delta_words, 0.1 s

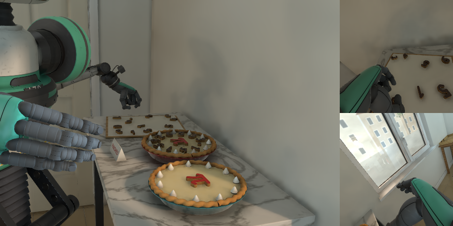R -135 146 446, 63 39 67, 75 -7 -66, 96, tips 15 -12 123, 21 106 124, 4 106 125, -13 107 122, -28 104 102. L -151 399 1487, 25 94 -24, -66 -1 -75, 13, tips 17 -27 106, 17 -67 108, 6 -43 74, -10 -40 66, -21 -39 60. Base. Camera 473, 1 27 96, 100 -3 0

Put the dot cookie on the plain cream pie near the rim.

R right 0 L left 16 down 34 away 44 ccw 2 tipright 1t500501499i500500500m500500500r500500500l499500500 B500500500
